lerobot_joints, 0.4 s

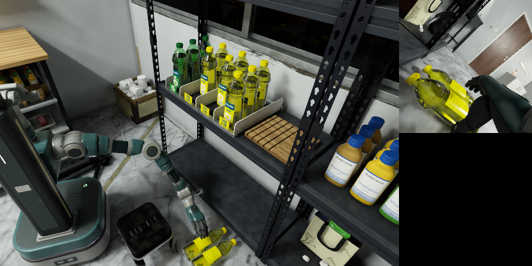R joints 3 75 -120 53 -70 44 -37, -234 -681 107, -51 0 -86, -83 -27 49, 92, tips 15 -7 124, 21 100 125, 4 100 125, -13 101 122, -27 96 106. Torso joints 95. Base. Camera -889 -469 1360, 74 -22 -64, -27 -96 1
{"j1.pos": 3.1, "j2.pos": 75.3, "j3.pos": -120.0, "j4.pos": 53.0, "j5.pos": -70.1, "j6.pos": 44.1, "j7.pos": -37.4, "grip.pos": 95, "thumb_x.pos": 15.3, "thumb_y.pos": -6.6, "thumb_z.pos": 123.9, "index_x.pos": 20.9, "index_y.pos": 100.1, "index_z.pos": 125.0, "middle_x.pos": 4.0, "middle_y.pos": 99.9, "middle_z.pos": 125.4, "ring_x.pos": -12.6, "ring_y.pos": 100.5, "ring_z.pos": 121.9, "little_x.pos": -26.7, "little_y.pos": 96.5, "little_z.pos": 106.2, "t1.pos": 95.5, "forward.pos": 0.0, "left.pos": 0.0, "turn_left.pos": 0.0}

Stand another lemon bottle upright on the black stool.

{"j1.pos": -1.3, "j2.pos": 71.1, "j3.pos": -118.9, "j4.pos": 47.6, "j5.pos": -65.0, "j6.pos": 42.4, "j7.pos": -39.4, "grip.pos": 95, "thumb_x.pos": 15.3, "thumb_y.pos": -6.6, "thumb_z.pos": 123.9, "index_x.pos": 20.9, "index_y.pos": 100.1, "index_z.pos": 125.0, "middle_x.pos": 4.0, "middle_y.pos": 99.6, "middle_z.pos": 125.4, "ring_x.pos": -12.6, "ring_y.pos": 101.0, "ring_z.pos": 121.1, "little_x.pos": -27.5, "little_y.pos": 99.8, "little_z.pos": 104.3, "t1.pos": 95.5, "forward.pos": 0.0, "left.pos": -0.1, "turn_left.pos": 0.0}
